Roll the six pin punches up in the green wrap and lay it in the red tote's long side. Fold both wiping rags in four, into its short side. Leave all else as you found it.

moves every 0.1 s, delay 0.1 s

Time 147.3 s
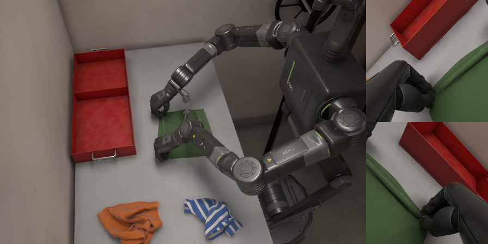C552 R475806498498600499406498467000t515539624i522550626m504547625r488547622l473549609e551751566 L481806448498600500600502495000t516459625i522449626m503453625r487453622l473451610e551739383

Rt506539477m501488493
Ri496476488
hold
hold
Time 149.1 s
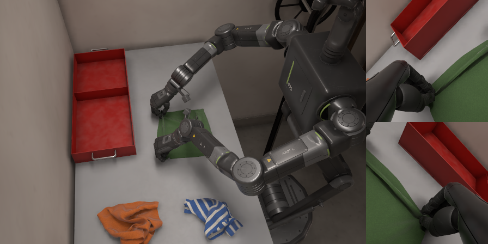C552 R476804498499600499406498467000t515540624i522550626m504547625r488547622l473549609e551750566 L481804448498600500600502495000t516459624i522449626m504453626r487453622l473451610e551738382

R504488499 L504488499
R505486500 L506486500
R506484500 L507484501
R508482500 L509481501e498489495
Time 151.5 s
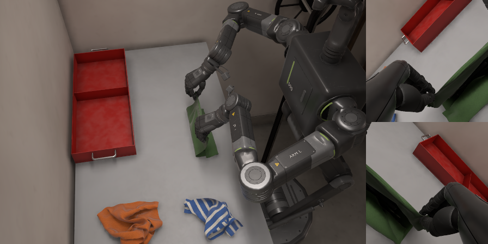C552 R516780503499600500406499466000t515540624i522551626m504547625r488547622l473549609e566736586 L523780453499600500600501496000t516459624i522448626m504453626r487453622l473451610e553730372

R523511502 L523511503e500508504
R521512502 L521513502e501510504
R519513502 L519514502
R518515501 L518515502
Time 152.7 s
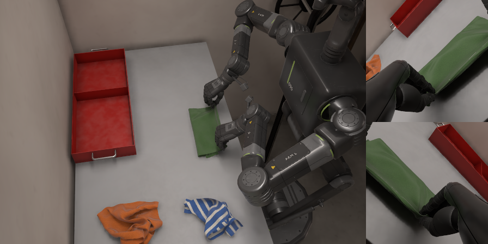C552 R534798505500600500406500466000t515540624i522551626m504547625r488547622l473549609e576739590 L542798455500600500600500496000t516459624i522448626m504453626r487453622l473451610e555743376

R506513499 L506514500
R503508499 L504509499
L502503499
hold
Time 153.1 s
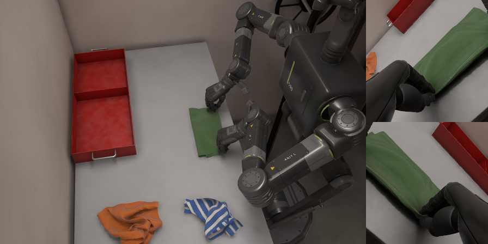C552 R536803505500600500406500466000t515540624i522551626m504547625r488547622l473549609e577740590 L544803455500600500600500496000t516459624i522448626m504453626r487453622l473451610e556746376

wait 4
R500499499
hold
hold
R499502499502501494500 L499502499500500494500
R498504499504501489500e486502493 L498504499500500488500
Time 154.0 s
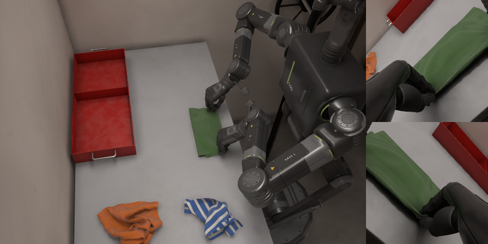C552 R536803505502600501406502467000t515540624i522551626m504547625r488547622l473548609e576741589 L544803455502600500600498496000t516459624i522448626m504453626r487453622l473451610e556745376

R497505498506500486500 L497505499500500485500
R497504498506499487500 L497505499500500486500
R499502498503499491500 L498503500500500491500
R501500499501500496500 L500500500500500496500
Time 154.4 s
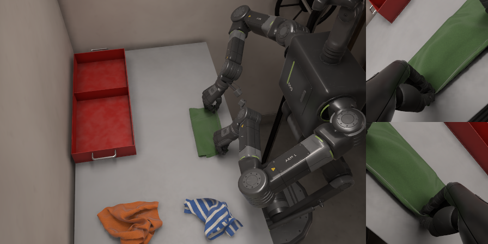C552 R535805505519598507408520467000t515540624i522551626m504547625r488547622l473549609e570742586 L543805455520598499598480496000t516459624i522448626m504453626r487453622l473451610e556744375

R501499500
hold
L501500499
hold
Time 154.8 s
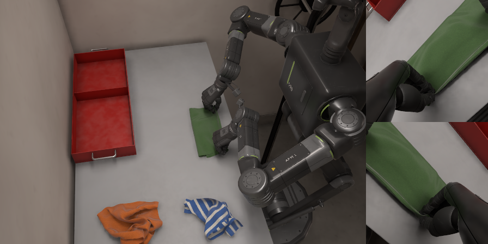C552 R535805505520598507408521467000t515540624i522551626m504547625r488547622l473549609e570742586 L543805456521598499598479496000t516459624i522448626m504453626r487453622l473451610e556744376

hold
hold
L501500499
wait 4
R504499500501500499500t505534481i497479489m501491494r500502500l499502501 L504500499500500499500t504464480i496524489m501509494r500498500l499499500e499497501
R508499501501500498500t502517492i498493496m500502498r499509501l497509501 L508499500500500497500t502483491i498506497m500498497r500492500l498492501
R510499501501500497500t500495499i499510500m499512500r500516501l499516501 L510499500500500497500t499506499i499491499m500486500r499484501l498486501
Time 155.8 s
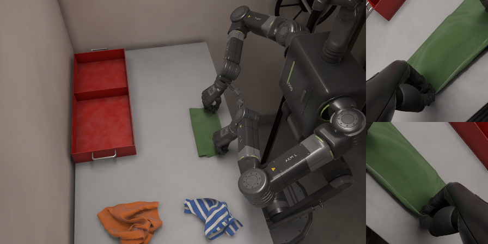C552 R536805505521598507408522467000t516541623i522552626m506548625r488548622l472550609e570742586 L544805455522598499598478496000t516459624i522448626m503454625r487452622l472450610e556744376

R510499502501500497500t499486501i499515500m498518501r500519501l500518500 L510499500500500497500t499515500i499487500m501481501r500481502l500484500
R510498502502500497500t499482502i500516499m499516500r500512499l501511499 L510499500500500497500t499518501i500482500m501481501r501489500l501490499
R510498502502500497500t499488502i500513499m500510500l501506499 L510498500500500496500t500513501i500486499m501490500r501494499l501494499
R510499501501500497500t500496501i500508499r500501499 L510499501500500496500t500504501i500490499m501495500l501496499
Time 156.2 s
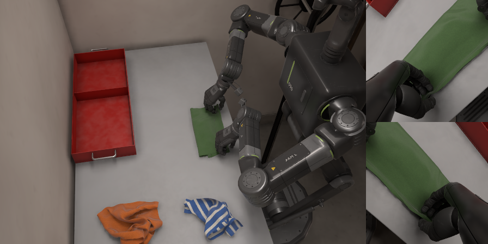C552 R540804506524597509409526468023t515528624i521566625m504566625r487567622l472567609e570741586 L548805456526597499597474496023t515472624i521435625m504434625r488434622l472434610e556744376

R510499501501500497500m500501500 L510499501500500496500i500494499m500498500
R510498502501500496500m500499500 L510499500500500497500
R510498502502500496500i500499500 L510499500500500497500i500500501
R509498501502500497500i500498501 L509499500500500496500i500502501m500502501
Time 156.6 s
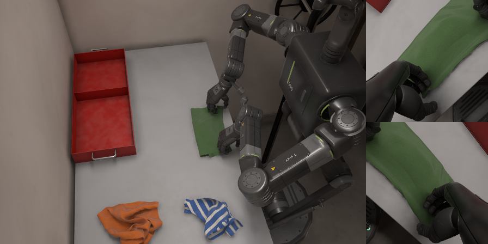C552 R544804507529595510410531468028t515526625i521572624m504567625r487567621l472569609e571741587 L552804456530595499595470496030t515474625i521427624m504431625r488433622l473431609e556745376

R508498500501500497500i500497501 L509499500500500496500i500503501
R507499500501500497500i500497501 L508499500500500496500t500499499i500504500m500502500
R506499500501500497500i500497500 L507499500500500497500i500504500
R505499500501500497500i500497500 L505499501500500497500
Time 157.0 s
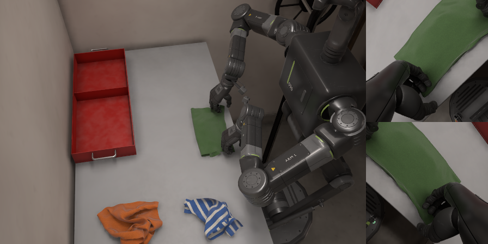C552 R547804508533594512412535469026t515526625i521569626m504567625r487567621l472569609e571741587 L556804456535594499594465496027t515473624i521431625m504433626r488433622l473431609e556746377

R505499500501500497500 L505499501500500497500i500502500
R505499500502500497500 L505499500500500497500
R506498499501500497500 L505499500500500497500
R505495499 L505496499
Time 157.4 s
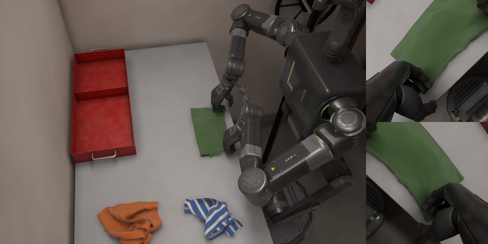C552 R550803508537592513413539470025t515526625i521567625m504567625r487567621l472569609e570741586 L558803457539592498592461496025t515473624i521433625m504433625r488433622l473431609e556746377

R503491501500500500500 L504492499500500500500
R499487500 L500486499e495491500
R495484499 L494484498
R488483497 L488483497
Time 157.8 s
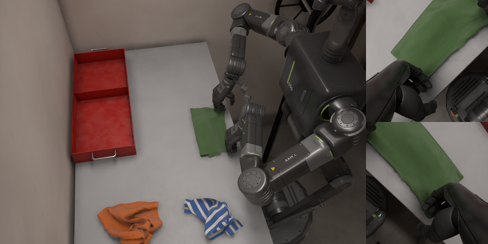C552 R550800508537592513413539469025t515526625i521567625m504567625r487567621l472569609e570739587 L558800457539592498592461496025t515473624i521433625m504433625r488433622l473431609e555743377

R484484496 L485485496
R488490497 L488490497
L495496498
hold
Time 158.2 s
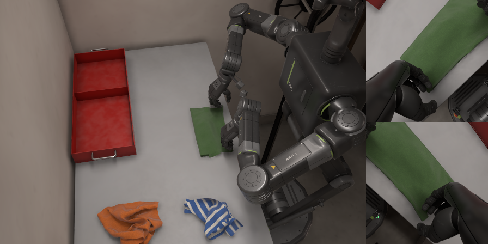C552 R545795508537592513413540469025t515526625i521567625m504567625r487567621l472569609e568739586 L553795456539592498592461496025t515473624i521433625m504433625r488433622l473431609e554741376

R501499499
hold
hold
R492501497498501507500t500498500i500503500m500503500r500503500l500503500 L493501497500498507500t500504500i500496500m500496500r500496500l500496500
